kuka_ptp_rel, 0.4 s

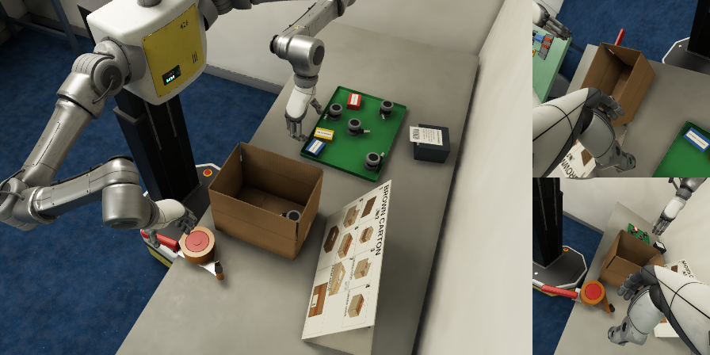R joints 16 72 7 121 106 -98 -41, 462 -423 1083, -2 -17 -99, 11 98 -17, 60, tips 12 13 134, 25 89 135, 6 89 136, -11 89 131. L joints 84 53 -72 127 85 -75 -12, 546 90 1098, 28 41 -87, 11 89 45, 74, tips 11 -6 134, 25 -96 135, 6 -96 135, -11 -97 131. Torso joints 786. Base. Camera 964 -681 1992, -36 48 -80, 81 59 -1

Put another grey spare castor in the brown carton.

R: PTP_REL {A1 -0.24, A2 -0.17, A3 -0.10, A4 -0.10, A5 -0.29, A6 0.11, A7 -0.28}
L: PTP_REL {A1 -6.49, A2 15.71, A3 2.24, A4 1.82, A5 7.25, A6 3.94, A7 -30.25}
L: GRIP(74.2)
SET_torso({t1 2.4})
